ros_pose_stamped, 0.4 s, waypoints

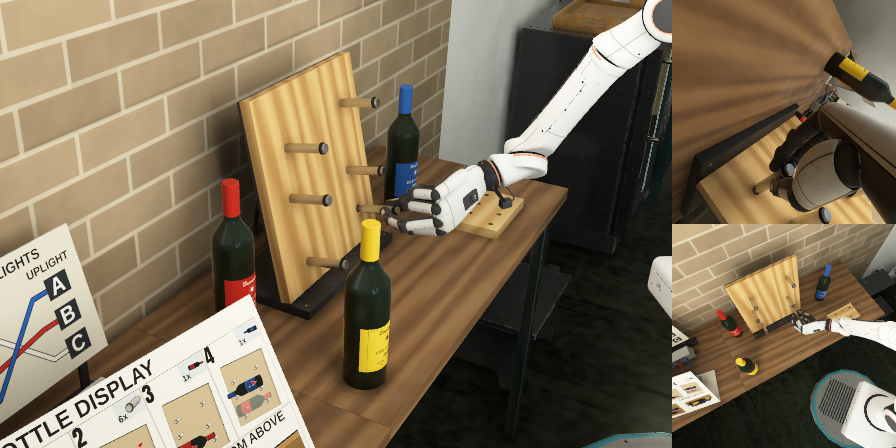R 666 -289 111, 88 -43 -19, 36 88 -32, 6, tips 21 52 177, 34 76 178, 9 81 179, -14 61 79, -31 59 72. Base. Camera 930 1244 897, -8 -88 -47, -100 8 2
pose: {position: {x: 0.6664, y: -0.2891, z: 0.1110}, orientation: {x: 0.047, y: 0.771, z: -0.245, w: 0.586}}
gripper: {position: 0.0060}
thumb: {thumb_x: 0.0206, thumb_y: 0.0516, thumb_z: 0.1767}
index: {index_x: 0.0335, index_y: 0.0763, index_z: 0.1776}
middle: {middle_x: 0.0093, middle_y: 0.0815, middle_z: 0.1790}
ring: {ring_x: -0.0143, ring_y: 0.0613, ring_z: 0.0795}
little: {little_x: -0.0313, little_y: 0.0595, little_z: 0.0722}
base: {forward: 0.0000, left: 0.0000, turn_left: 0.000}

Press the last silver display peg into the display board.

pose: {position: {x: 0.6697, y: -0.2932, z: 0.1093}, orientation: {x: 0.047, y: 0.771, z: -0.245, w: 0.586}}
gripper: {position: 0.0000}
thumb: {thumb_x: 0.0215, thumb_y: 0.0769, thumb_z: 0.1675}
index: {index_x: 0.0312, index_y: 0.0663, index_z: 0.1735}
middle: {middle_x: 0.0075, middle_y: 0.0654, middle_z: 0.1709}
ring: {ring_x: -0.0145, ring_y: 0.0617, ring_z: 0.0791}
little: {little_x: -0.0303, little_y: 0.0587, little_z: 0.0725}
base: {forward: 0.0001, left: -0.0001, turn_left: 0.000}
